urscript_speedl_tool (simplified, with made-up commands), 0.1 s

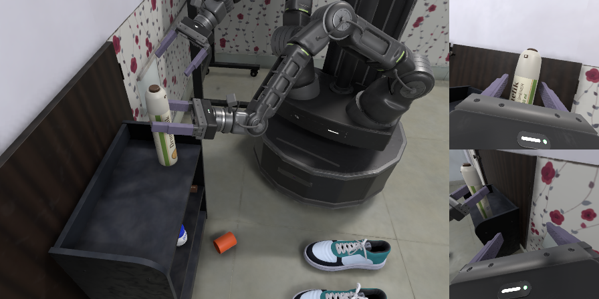R -162 466 855, -59 50 -63, -79 -23 56, 110. L -168 451 569, -94 -26 -21, -22 0 98, 80. Camera 1027, 0 71 71, 100 0 0

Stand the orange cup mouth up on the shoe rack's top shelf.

right: speedl(in_tool([0.000, 0.000, 0.000, 0.00, 0.00, 0.00]), a=5)
right: rq_move(0)
left: speedl(in_tool([0.018, 0.002, -0.036, 0.00, 0.00, 0.00]), a=5)
left: rq_move(70)
